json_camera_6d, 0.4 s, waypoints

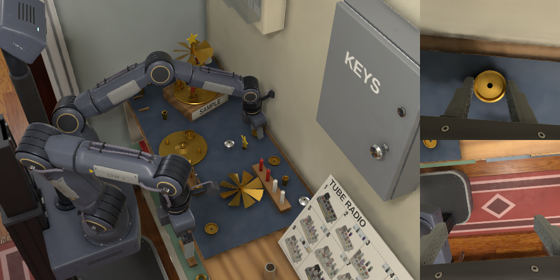R -73 227 1229, 2 69 73, 40 66 -64, 110. L 175 -33 1880, 19 63 76, 40 66 -64, 41. Base. Camera 1386, -3 -69 -73
{"right": {"position": [-0.073, 0.227, 1.229], "rotation": [0.917, -0.305, 0.257, 0.398, 0.662, -0.636], "gripper": 0.110}, "left": {"position": [0.175, -0.033, 1.880], "rotation": [0.898, -0.421, 0.128, 0.399, 0.657, -0.640], "gripper": 0.041}, "base": [0.000, 0.000, 0.000]}

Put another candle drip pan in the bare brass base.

{"right": {"position": [-0.074, 0.227, 1.229], "rotation": [0.917, -0.305, 0.256, 0.398, 0.662, -0.636], "gripper": 0.110}, "left": {"position": [0.142, -0.049, 1.867], "rotation": [0.900, -0.417, 0.131, 0.398, 0.658, -0.639], "gripper": 0.031}, "base": [0.001, 0.000, -0.001]}
